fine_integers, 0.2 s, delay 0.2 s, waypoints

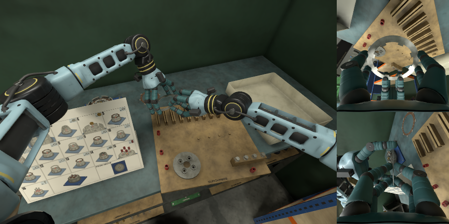R 533 60 220, 33 83 -44, -16 -41 -90, 0, tips 19 -7 131, 19 9 131, -19 9 131, -19 -7 131. L 550 105 200, -16 -41 -90, 93 -37 0, 100, tips 19 58 132, 19 -58 132, -19 -58 131, -19 58 131. Base. Head 10 50. Camera 131 14 645, 64 11 -76, 17 -98 0
53292,6047,21997,-19990,3813,-2381,0,1861,-705,13092,1857,879,13147,-1857,875,13108,-1857,-732,13078,55049,10506,20000,23477,15843,-5480,10006,1925,5777,13151,1857,-5849,13222,-1857,-5761,13133,-1857,5849,13142,0,0,0,1749,8656

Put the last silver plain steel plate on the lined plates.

51678,1952,23946,-19980,3815,-2382,1589,1861,-1559,13042,1857,1629,13094,-1857,1577,13073,-1857,-1533,13026,55608,12360,19600,23526,15873,-5395,8586,1898,4762,13340,1857,-4185,13522,-1857,-3995,13397,-1857,4060,13433,-46,38,4,1779,8655
